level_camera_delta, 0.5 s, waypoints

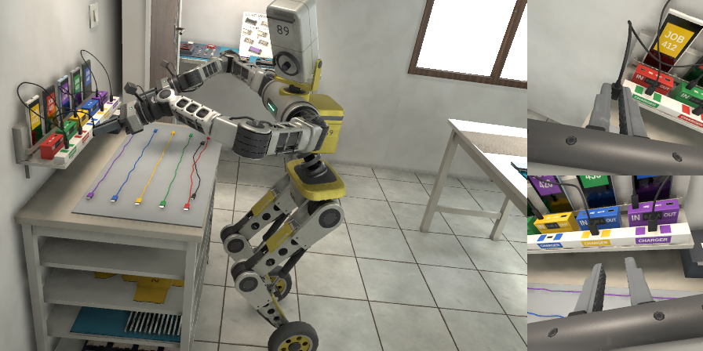R -386 576 1668, -88 42 -22, -24 0 97, 26. L -392 520 1202, -88 42 -22, -25 -1 97, 11. Base. Camera 792, 6 45 89, 99 -13 0

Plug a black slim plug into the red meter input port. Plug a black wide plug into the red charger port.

R500500500500500500500 L500500501500500500494 B500500369
